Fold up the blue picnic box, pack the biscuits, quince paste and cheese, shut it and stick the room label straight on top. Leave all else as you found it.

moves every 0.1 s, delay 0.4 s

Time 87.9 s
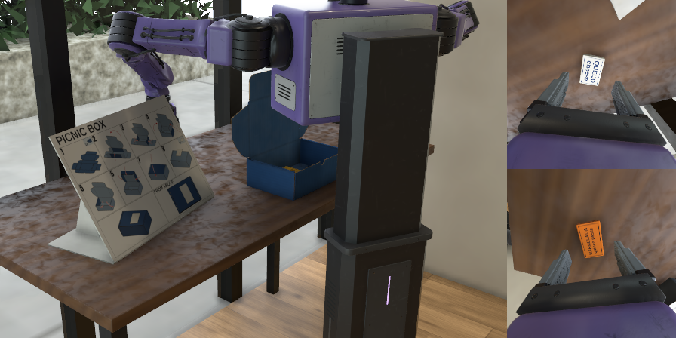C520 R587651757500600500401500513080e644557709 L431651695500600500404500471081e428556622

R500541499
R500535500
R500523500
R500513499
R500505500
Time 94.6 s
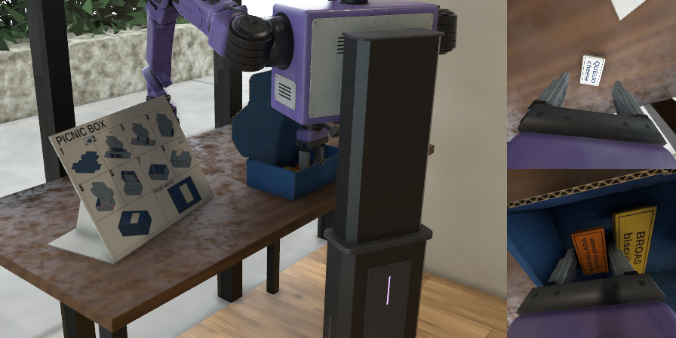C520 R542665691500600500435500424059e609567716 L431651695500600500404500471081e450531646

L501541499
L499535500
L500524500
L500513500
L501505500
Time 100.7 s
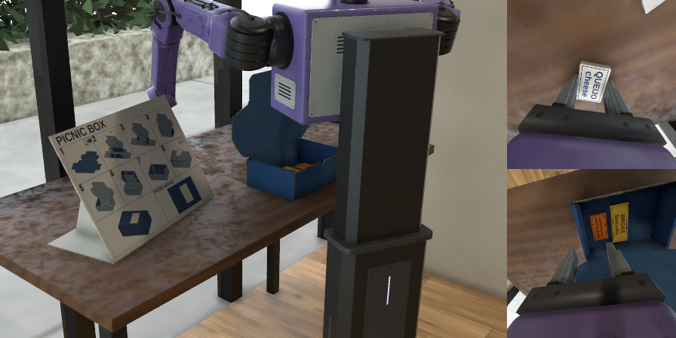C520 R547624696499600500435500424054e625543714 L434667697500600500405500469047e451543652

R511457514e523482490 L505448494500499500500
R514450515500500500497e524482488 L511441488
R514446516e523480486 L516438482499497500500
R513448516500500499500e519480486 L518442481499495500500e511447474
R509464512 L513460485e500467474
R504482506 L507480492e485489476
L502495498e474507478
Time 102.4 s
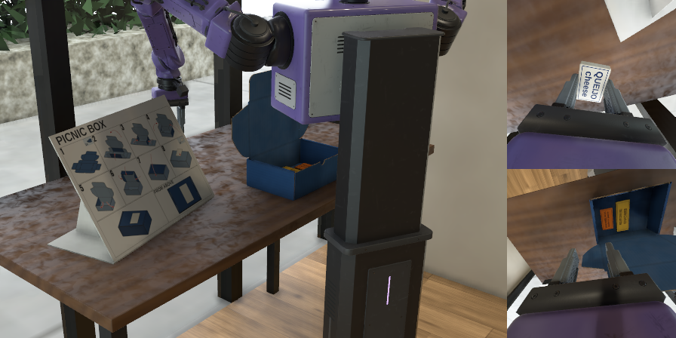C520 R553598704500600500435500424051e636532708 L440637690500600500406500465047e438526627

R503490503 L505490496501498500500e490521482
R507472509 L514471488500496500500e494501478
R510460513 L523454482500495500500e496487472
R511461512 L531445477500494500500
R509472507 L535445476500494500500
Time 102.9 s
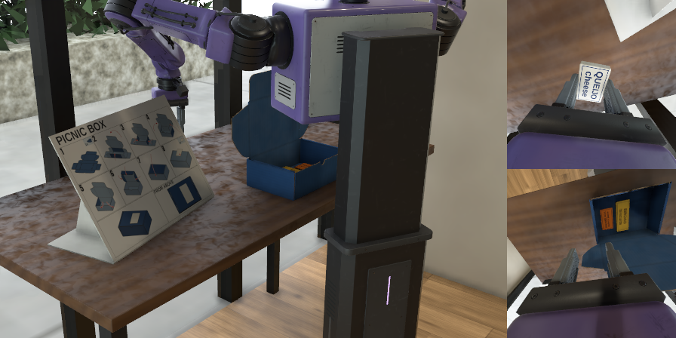C520 R553598704500600500435500424051e637532708 L440637690500600500407500464047e428543616

R504485504 L537447477499493500500
L538450478498493499500
L540452478498493499500e505480487
L544453479499494499500e507479491
L547454479499494499500e509476495
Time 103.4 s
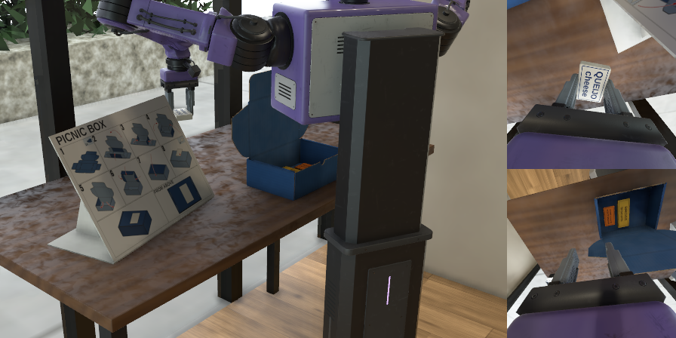C520 R556585708499600500435500424051e640528704 L450619683499600501409500458047e427538606

L550457479499493500500e512471500
L553461480499493500500
L556467481499493499500
L559472483499493499500
L562481484499493499500e525466518
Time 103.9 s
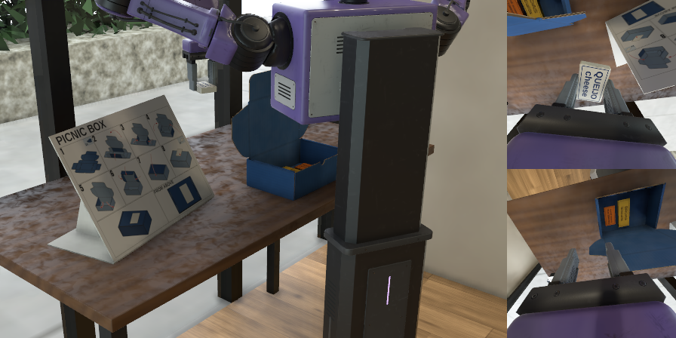C520 R556584708500600500435500424051e641528704 L467598674500600501414500449047e429529600

L565491485499493499500e527470527
L565506486499494499500e528475534
L561521489499494498500e531478540
L553537492500493498500e534483544
L545549494500493498500e537486546
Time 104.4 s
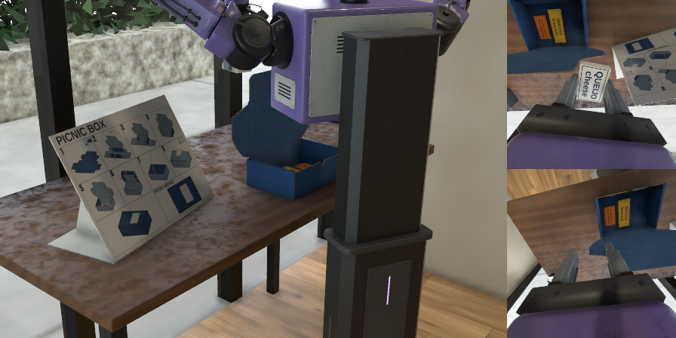C520 R556584708500600500435500424051e640528704 L491584667499600501420500440047e438514604

L535557496500493499500e538492547
L526562496500493499500e538499548
L519564497500493499500e536507548
R500500500 L513566497500493499500e536512547
L509567498500494499500e537517546
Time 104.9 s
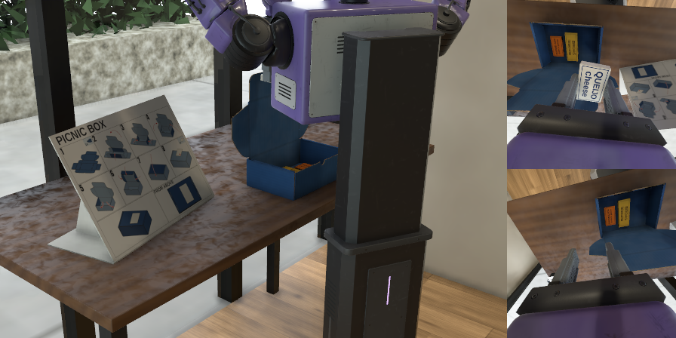C520 R557584708500600500435500424051e640528704 L517596662499600500427499432047e455504625

L505568498e538522544
L502568498e538528542
L500568498e537533540
L498567498e532541537
L498567498e522550535
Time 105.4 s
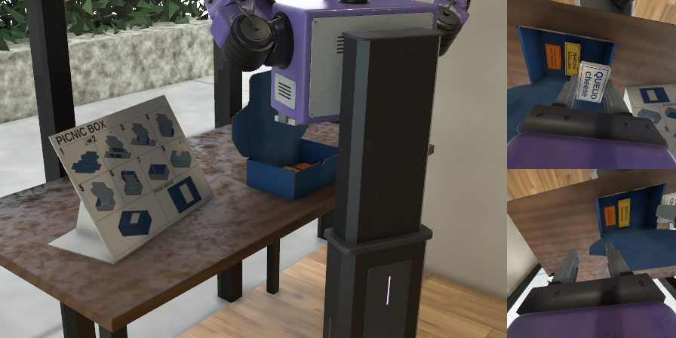C520 R557584708500600500435500424051e641528704 L524621662499600500434499425047e468507642

L498562499e515551528
L499551499
L499535500
L499520499e498521507
L499509500500499500510e493513503
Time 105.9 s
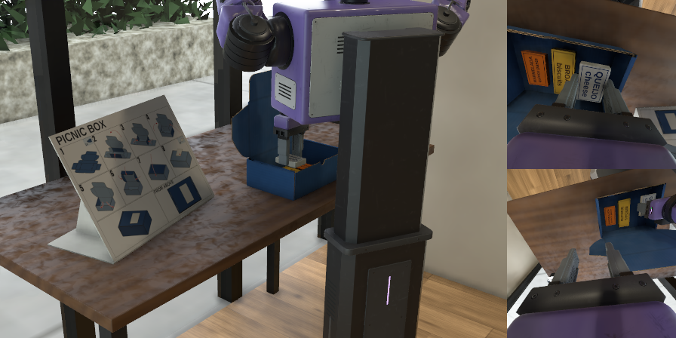C520 R557584708500600500435500424051e641528704 L525650661500600500434500424047e482523660

L499503499500499500500
L499501500
hold
hold
hold
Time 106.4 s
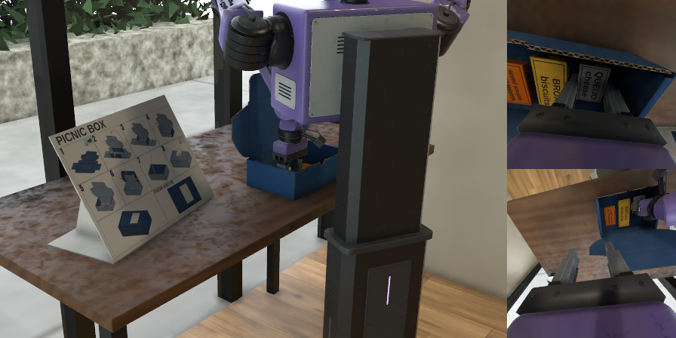C520 R557584708500600500435500424051e641528704 L525665661500600500435500424057e483538666

L500484500
L500467500500502500500
L501449501500508500500e490455481
L501441501500515500500e483452474
L503436504500520500500e476456470
L504435507500522500497e471463468
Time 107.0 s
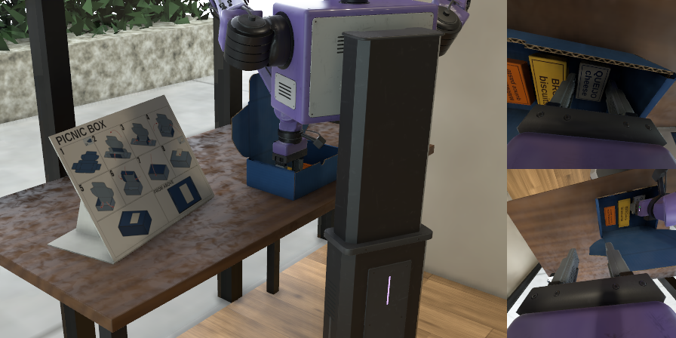C520 R557584708500600500435500424051e641528704 L524665661500600500435500424057e483537665

L505435509500523500500e468471467
L503435509499524500500e466478467
L500435508499524500500e465483466
L496435508499524500497e465487465
L490436506500523501500e466491463
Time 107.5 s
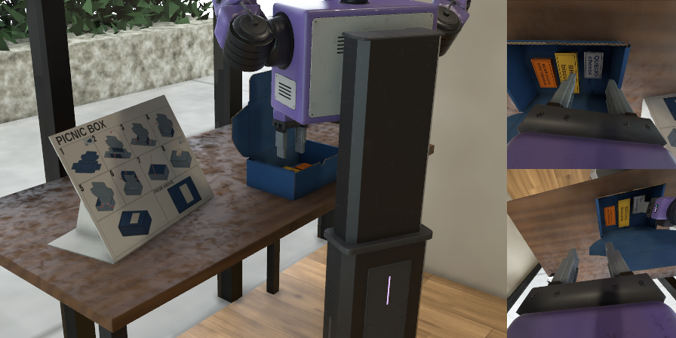C520 R557584708500600500435500424051e641528704 L525640662500600501421501439054e475518654

L485437504500523501500e466494461
L478439502499524501500e464498460
L471441500499524500500e465502458
L462447500499524500500e464507456
L457454500499523501500e467512458
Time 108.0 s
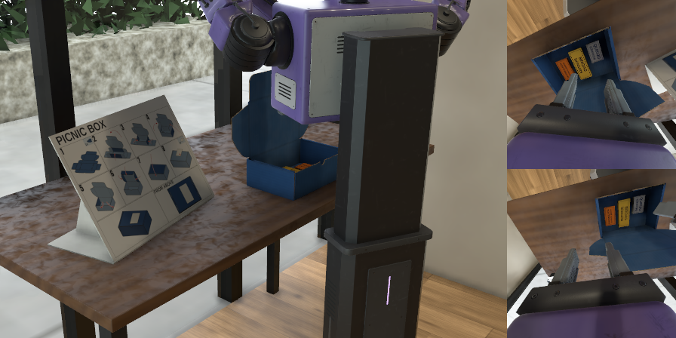C520 R557584708500600500435500424051e641528704 L525611666501600501405501470051e460510639

L459467504499519501500
L466479508499515501500
L479490508
L490496505500504501500
hold
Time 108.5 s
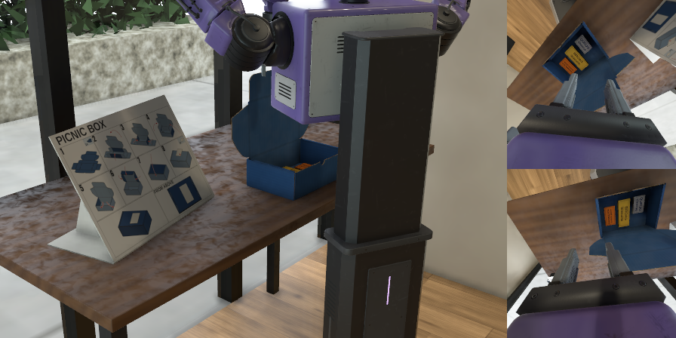C520 R557584708500600500435500424051e641528704 L512587666501600501400501505051e444511620

hold
hold
hold
B500500504
L500500501 B500500511
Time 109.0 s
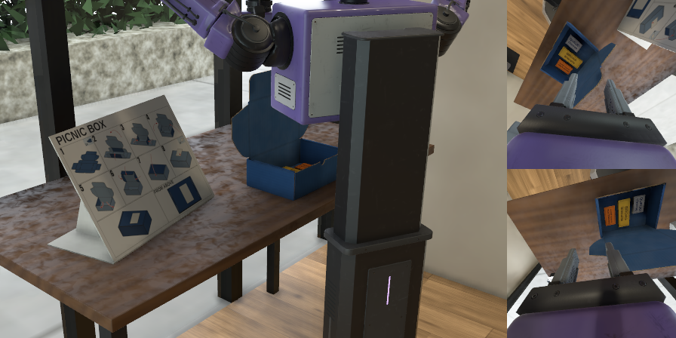C520 R557584709500600500435500424051e641528704 L503581669500600500402500518051e440515614

B500500519
B500500527
L499500499 B500500535
B500500543
R499500499 L499500499 B500500550
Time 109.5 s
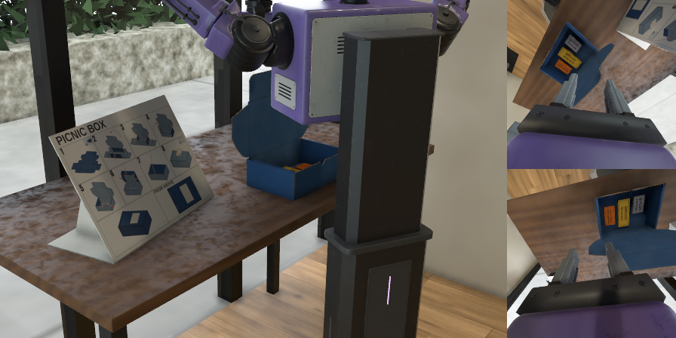C520 R556584708500600500436500423051e639528705 L502581668500600500401500517051e440515613

B500500557
R499500499 B500500563
B500500568
B500500573
L500500499 B500500577
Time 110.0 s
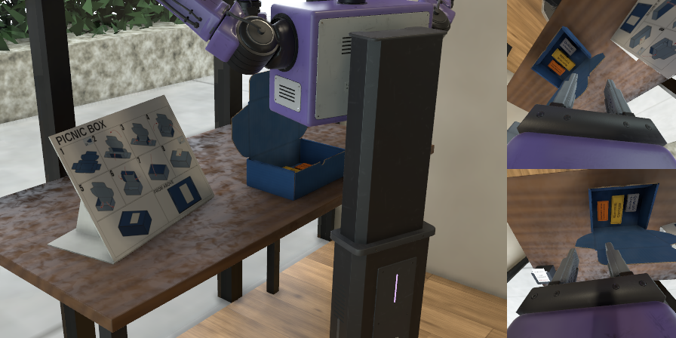C520 R542584707500600500447500415051e626528714 L494581660500600500400500504051e439515597

L500500499 B500500581
B500500585
B500500587
R499499499 B500500589
B500500590
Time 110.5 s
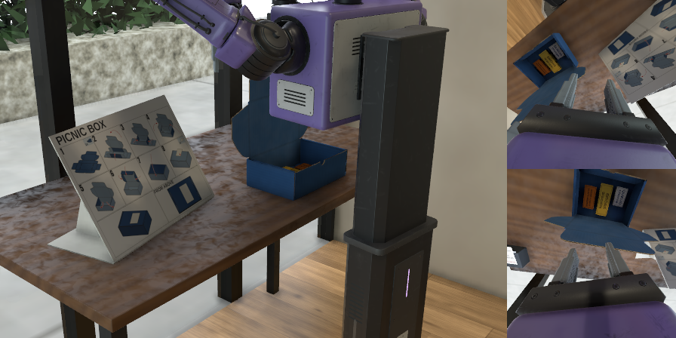C520 R517584699500600500469500405051e597528727 L483581642500600500402500480051e445515568

B500500590
R500500500 B500500589
B500500588
B500500586
R501500500 B500500583
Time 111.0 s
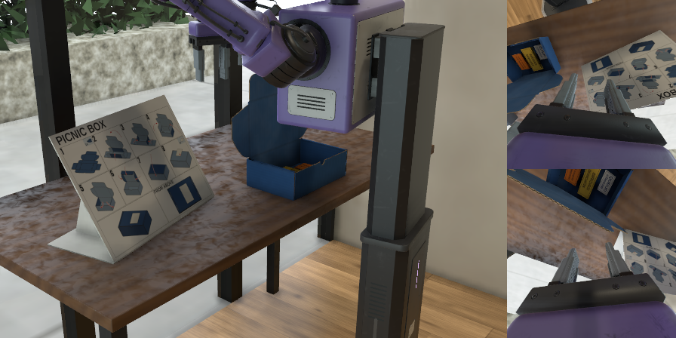C520 R490584682500600500499500400051e558528732 L475581617500600500413500451051e461515534

B500500579
B500500575
B500500570
B500500565
R500500501 B500500558
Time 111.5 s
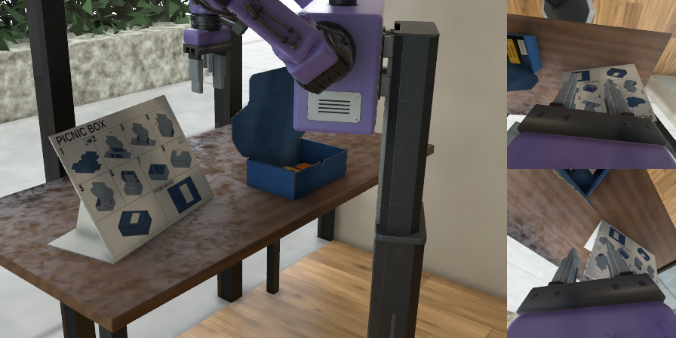C520 R470584657500600500529500404051e519528725 L475581590500600500432500427051e487515508

B500500552
B500500545
R501500501 B500500538
L500500501 B500500530
B500500522
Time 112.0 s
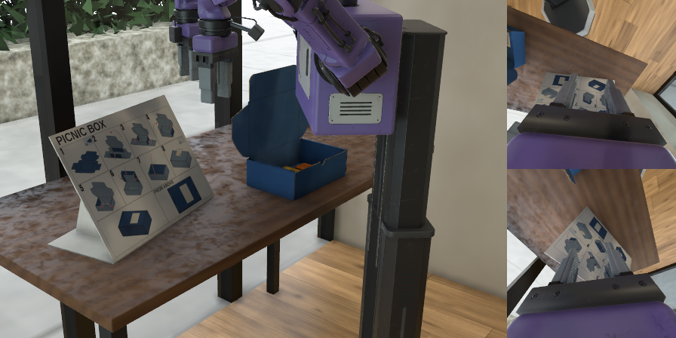C520 R460584633500600500552500414051e491528712 L481581570500600500451500413051e512515493

R500500501 B500500514
R500500502
B495500501
B486500499
L501499501 B475500499
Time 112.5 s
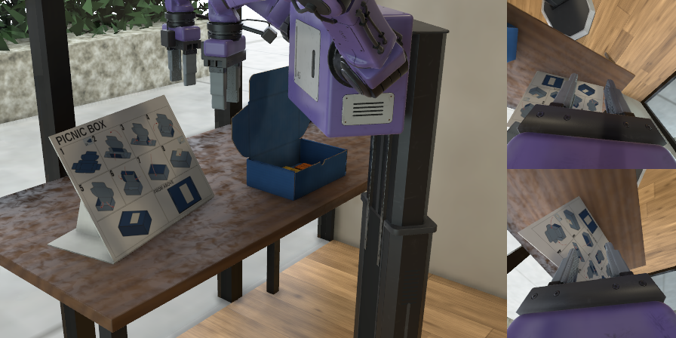C520 R458584621500600500562500422051e478528702 L486581560500600500463500407051e527515488

B464500499
B454500500
B446500500
L502499501500500500500 B440500500
L501500500 B434500500
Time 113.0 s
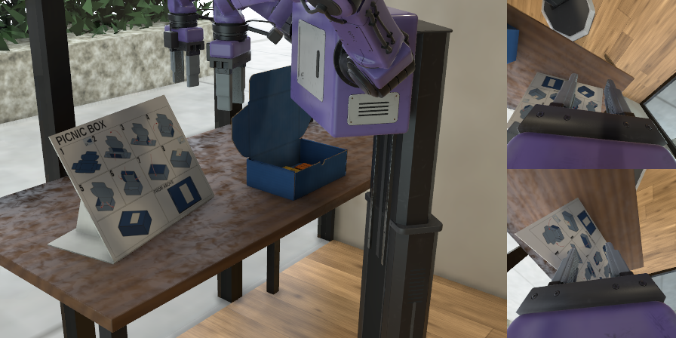C520 R461584621500600500563500422051e482528703 L490582561500600500464500407051e533515489

B430500500
B428500500
B427500500
B428500501
B431500501
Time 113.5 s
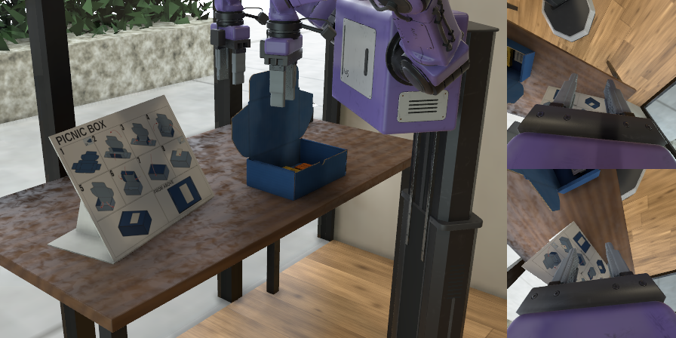C520 R489584627500600500563500422051e509528709 L518581567500600500464500407051e560515495

B437500500
B443500500
B450500500
B458500500
B468500500
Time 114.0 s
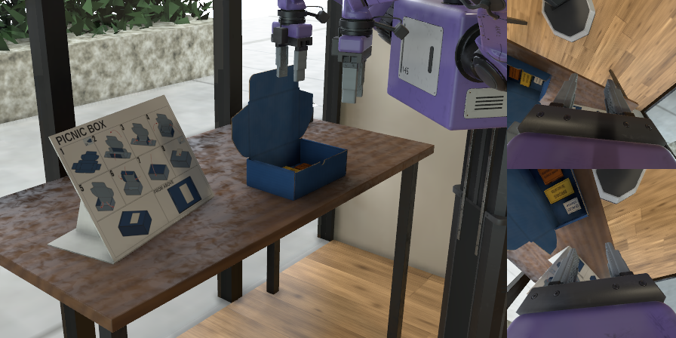C520 R525584634500600500563500422051e545528716 L554581574500600500464500407051e596515502

B479500500
B490500500
R496501499 B498500496
B501500486
B501500473
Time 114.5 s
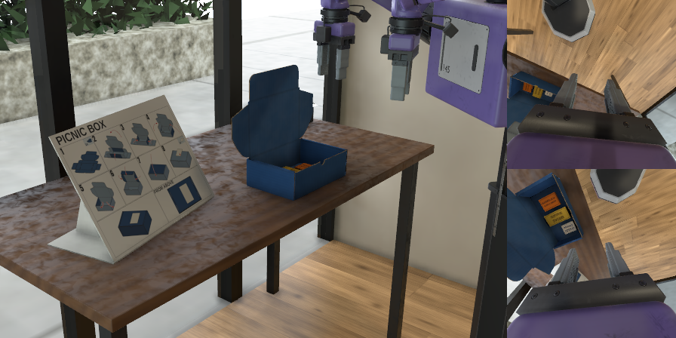C520 R549583640499600500563500422051e568528721 L578581579500600500464500407051e619515507

R501500502500501500500 B500500460
L502499503 B500500449
B500500439
B500500431
L498500501500501500500 B500500425
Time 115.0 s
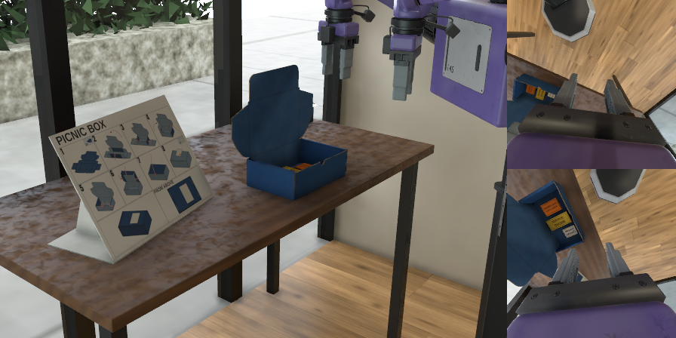C520 R551584643500600500560500420051e574528724 L578582582500600500461500408051e617515509

B500500420
R501499501 B500500417
B500500416
B500500418
B500500421
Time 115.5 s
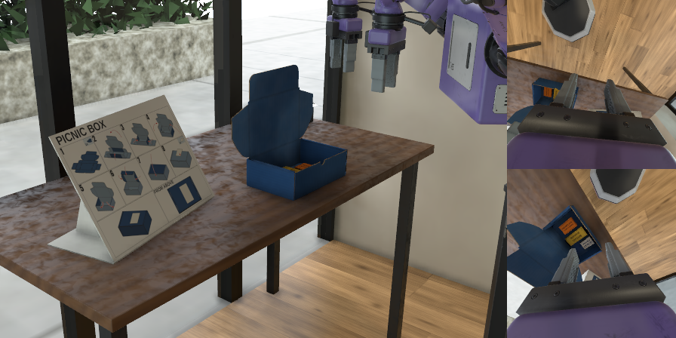C520 R559584668500600500538500408051e605528742 L570582602500600500439500421051e587515523

L500500499 B500500427
B500500433
R500500499 B500500442
B500500452
L500500499 B500500464
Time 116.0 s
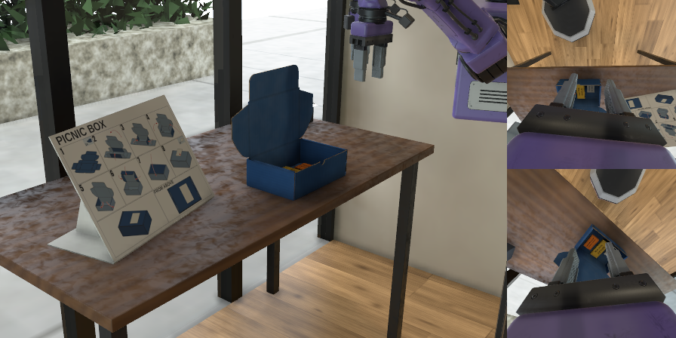C520 R574584691500600500513500401051e634528751 L567581625500600500420500440051e566515542

R499500499 B500500476
L499500498 B500500488
R498500498 L499500498500499500500
hold
L500500499
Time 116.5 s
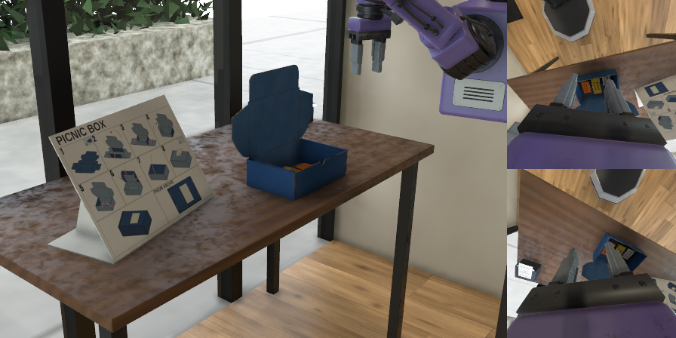C520 R589584706500600500493500400051e658528752 L569581642500600500410500456051e551515560

hold
hold
R491504504500495501500 L486503503501506500500
R480508508499489502500 L470507505502512500500
R469512512498483503500 L452511508503518499500
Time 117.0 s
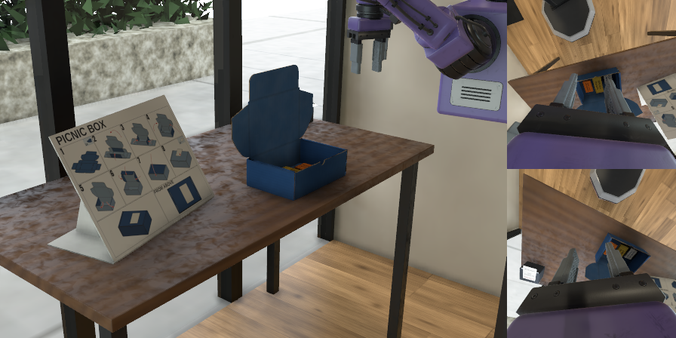C520 R590584706500600500491500400051e661527752 L569581643500600500410500457051e550515562

R463514515498480504496 L443513509504521499497e484530494
R461515516498478505500 L440514510505522499500e484532495
R462515515498478506497 L440514510505523500500e486530498
R462515515498478506500 L441514511505523501500e487528502
R463516515498478506500 L441514511505524501495
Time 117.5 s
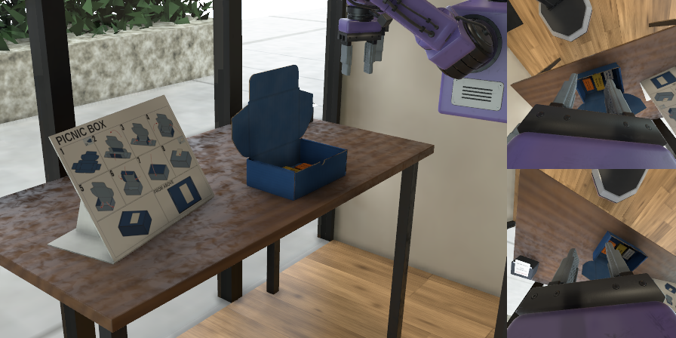C520 R585586709498600499502499400051e657530752 L562583644500600502405501468051e548519561

R462516515498477506500e479522499 L441515511505524500500
R461517514499477506496e479523498 L440516511505524500500
R461517514499477506500e477524496 L440517512505523500500
R462518513498478506500 L441517512505523500497
R463519513498478505500 L442518512505523500500
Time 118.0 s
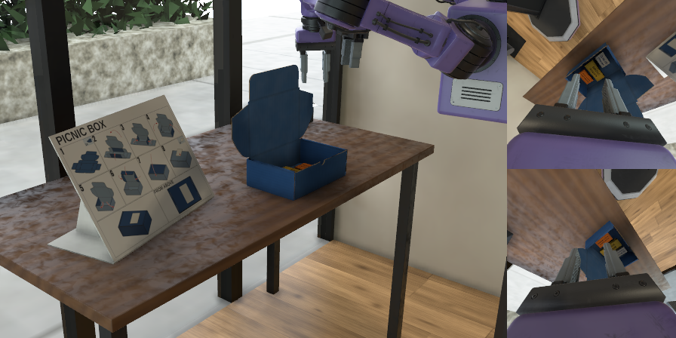C520 R568592715493600494534497406044e649538753 L536589649504600508400503502043e541531561

R465519512498479505500 L443518512505524501500
R472521508499483505500 L443519512506524501500
R481520504499488504500 L445520512506523501500e493525539
R491514501 L458521510504518500500
L475521508503512500500
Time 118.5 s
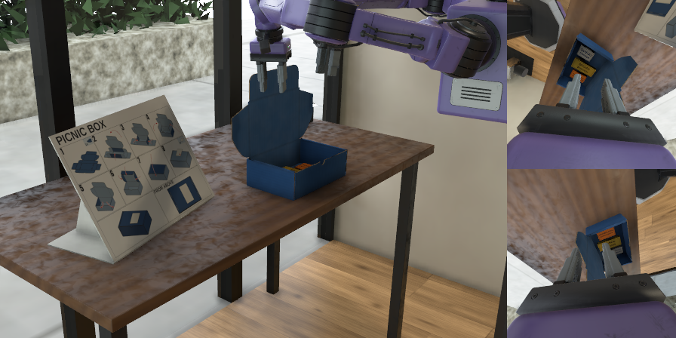C520 R551600721488599487564498423040e639547750 L510597653509599512407504537040e537540569

R500501500 L490514505502506501500
L497506503
hold
hold
hold
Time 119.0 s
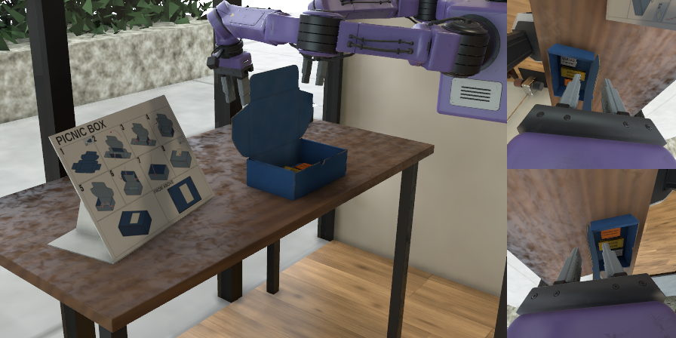C520 R543607723487598484576499435040e633552748 L489607657515598515423502564040e534550585

hold
hold
L500499501
hold
hold
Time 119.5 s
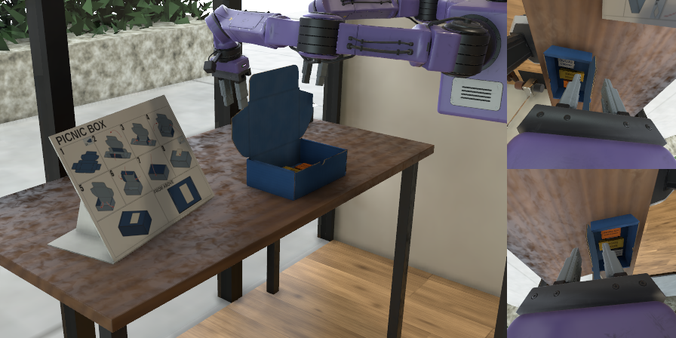C520 R543607723487598484576500435040e633552748 L488607658514598516424500565040e534550584

hold
R497511500499500499500 L501511503499500499500
R495522499 L502522506
R495528497499500498500e491515496 L503529507498500498500
R495525497e494515496 L502526506499500499500e501508508
R497517497 L502517503e500509503
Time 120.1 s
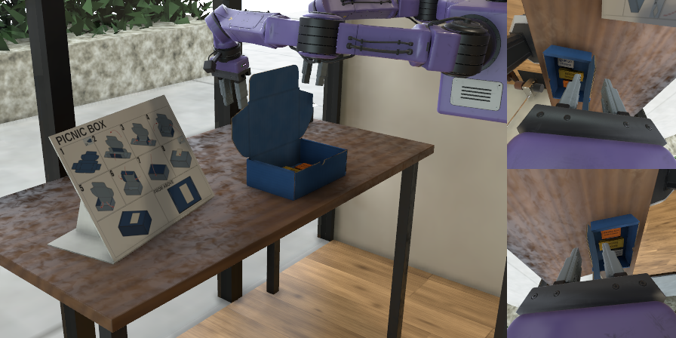C520 R543607723487598484576500435040e633552748 L488607658513598516424500565040e534550585

R499509498 L502508501
hold
hold
hold
R500500501500500500460 L500501500500500500460
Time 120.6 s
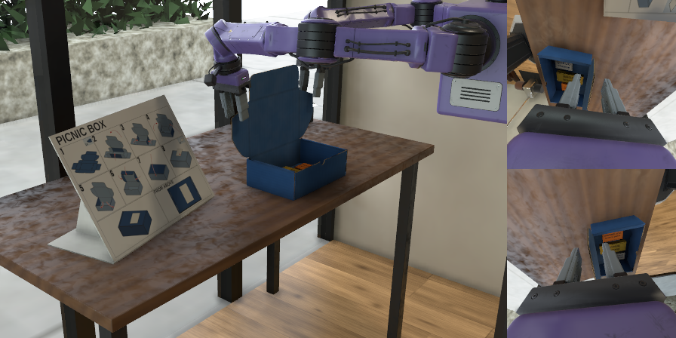C520 R541617722489598483576497435040e630557746 L489617661515598514424502565040e534554589

hold
hold
hold
R501499499500501500500 L501500499500498500500
R504499496501508501500 L504500497501492501500
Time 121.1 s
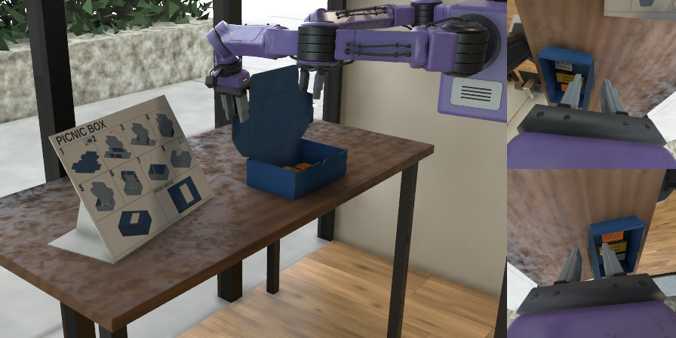C520 R541618722488598483576498435026e630558746 L489617661515598514424502565023e534555588

R507499494501515502500 L507500495501484502500
R508499491501521502500 L509500493501479502500
R507499491500523501500e508495505 L510500493501476500500
R506499491500524500500e505496503 L509500495500476500500
R505500492499524500500 L509500497500476499500
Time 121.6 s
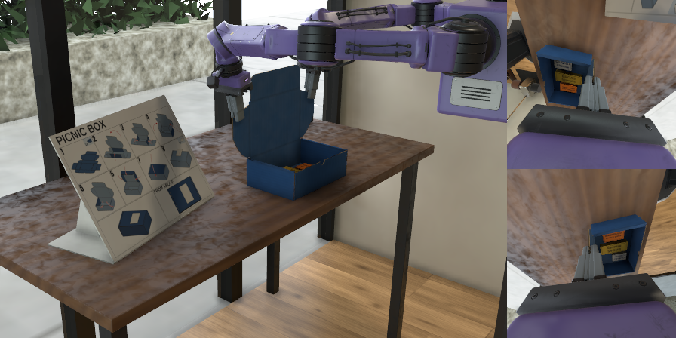C520 R542618721487598484573499431002e631557747 L490618660513598516421501561002e534555587

R505500492499524500500 L509499498500476499500
R504500491500524500500 L510499498500476499500
R503499490500524499500 L510499498500476499500e502493488
R502500490500524499500 L510500498500476500500e501495491
R502500490500524499500 L510500499500476500500
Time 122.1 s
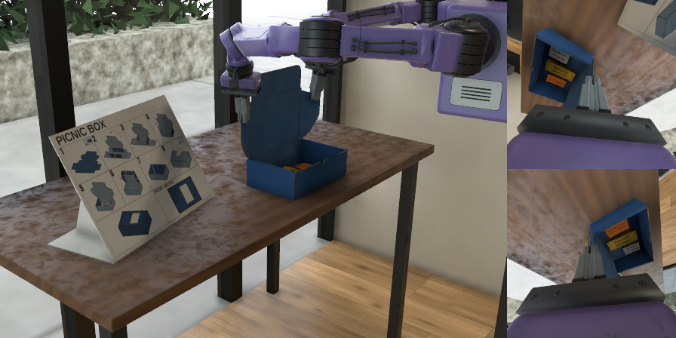C520 R545618718481598491545500411002e634555749 L494618658506598520405499530002e534551577

R502500490500524499500 L510500500500476500500
R501499490499524499500 L510499501500477499500
R500500490499524499500e492493494 L510499502500477499500
R499500490500524500500e489493492 L510499503500477499500
R499500490500524500500e490492492 L510500503500476500500
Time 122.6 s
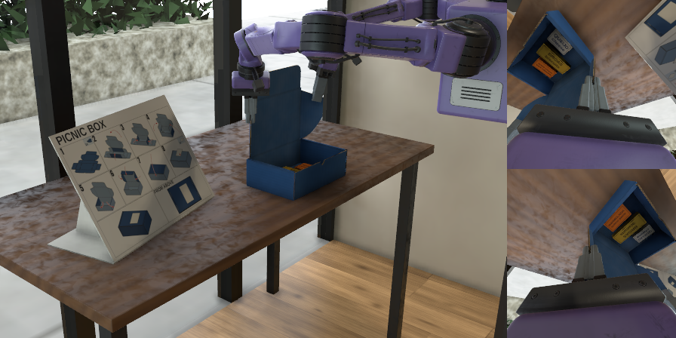C520 R546618714479598498510501401002e634550748 L498618657498598521400499493002e535548572

R498499490500523500500e488491490 L510500504500476500500
R498500490500523500500e488493490 L510500504500476500500
R498500490501523501500 L510501504502477501500
R499501489502522503500 L511501503503478502500e501495499
R502503487504521507500 L514503500506479505500e502496492
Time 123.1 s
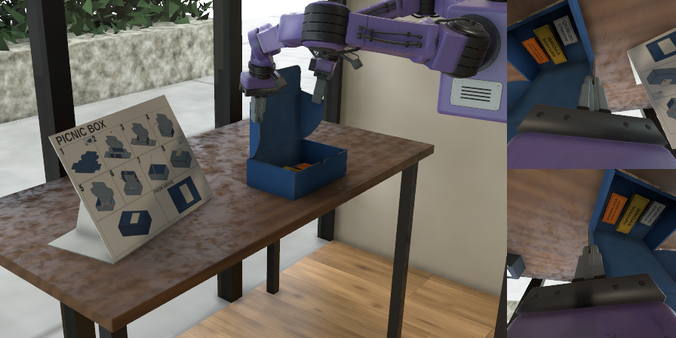C520 R546618709480598506474500403002e630546745 L502618658491598519409500459002e536544571

R505505485506519510500 L516505497509481507500
R507507484508517512500 L517508495511483509500
R509509484508515514500 L517510494512485510500
R511512484510512516500 L517512492514488512500
R512514485511508517500e487494485 L517515490515492513500
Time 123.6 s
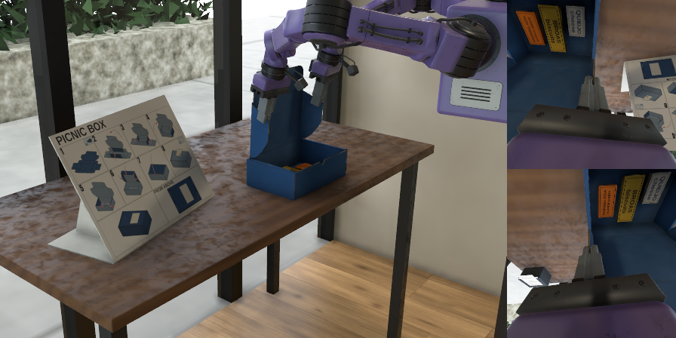C520 R545618705478596516443501418002e625542741 L507618659480596519428499430002e536541572

R514517486514504518500e484499483 L516517488515496515500
R514517487514502517500 L515518488515499515500
R513517489513501516500 L513518489513500514500
R510515491511500514518 L511516492512500512500
R506511494508500510500 L507512495507500508500
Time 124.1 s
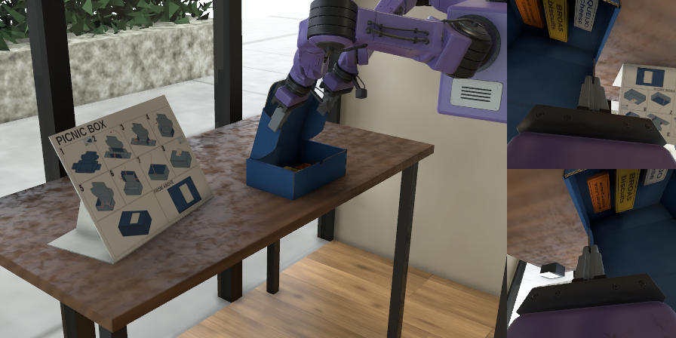C520 R550623698462585535429497430002e621537735 L514623656458585532443503418002e538541563

hold
L501502499500500500500
hold
hold
R501498499
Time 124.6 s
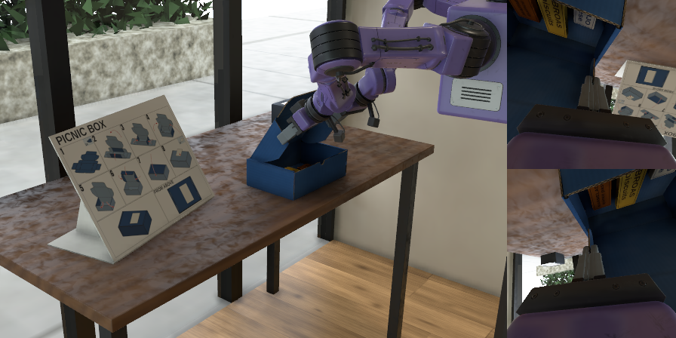C520 R554630694446569549429494430002e613539726 L518629653442568546442506419002e539552555

R506488494499499498500
R512476488498498496495e508483503
R515463480497497494500e511476503
R513456473497496493492e511473499
R506454467497496493500e507473493
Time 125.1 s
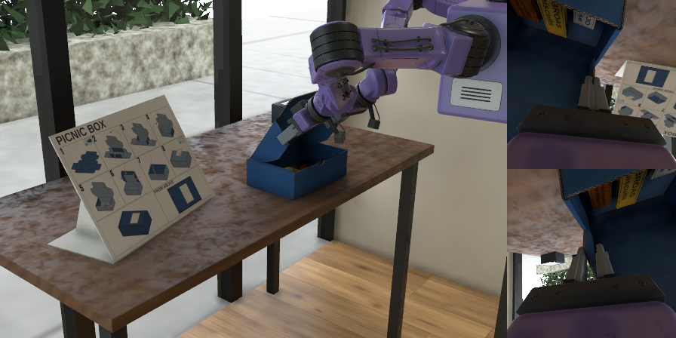C520 R554630694446568549429494430020e612539726 L518629653442568546442506419002e539552554

R499454464497496492495e504476489
R491456466495496491500e502482490 L500501500
R484458471493496489500e502489494
R476465481490498486500
R470473491488499485500
